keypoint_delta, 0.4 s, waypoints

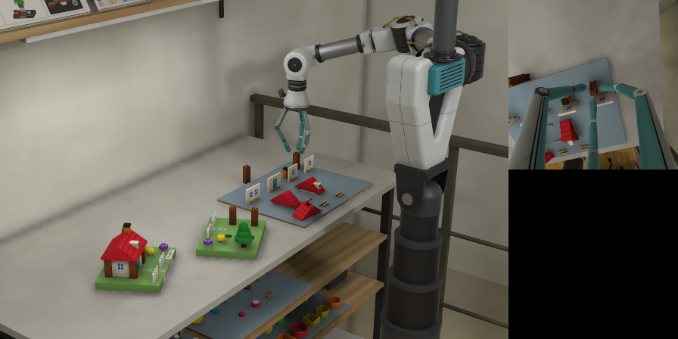R 138 920 2490, 0 100 0, 99 0 12, 32, tips 0 -22 199, 19 11 200, -19 11 200. Base. Camera 1001, 0 37 93, 100 0 0

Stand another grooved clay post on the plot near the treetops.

R499516498504500503496499500t500500500i500500500m501499500 B500500500
